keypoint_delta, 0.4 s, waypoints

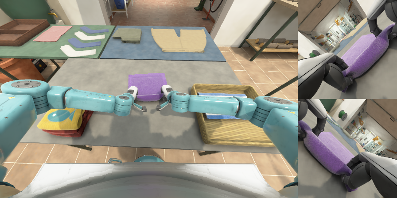R 93 508 360, -4 97 24, -13 -24 96, 10, tips 17 39 120, 21 63 124, 4 65 123. L -84 508 351, 1 97 25, -4 25 -97, 9, tips 15 -38 121, 20 -61 123, 5 -63 122. Base. Head 0 56. Camera 1331, 0 83 56, 100 0 0

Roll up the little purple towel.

R498496510503500494505508474t498498502i500495500m500498501 L498496511500500490500508474t500501501i500503501m500502501 B500499500 E501499
